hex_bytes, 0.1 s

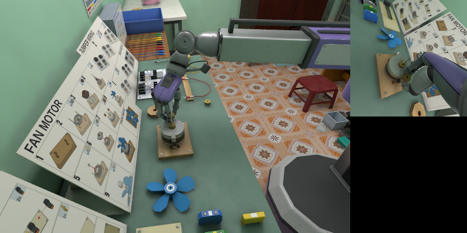R -45 452 537, -1 100 1, -62 0 -78, 22, tips 14 28 122, 24 64 123, 6 65 123, -8 31 78, -18 32 69. Base. Camera 538, -4 65 76, 100 7 0

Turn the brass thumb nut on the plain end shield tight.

7FB7FE8018068037D4F0A80480F7FC8047F97F48007F17FA800800800800800800800800800
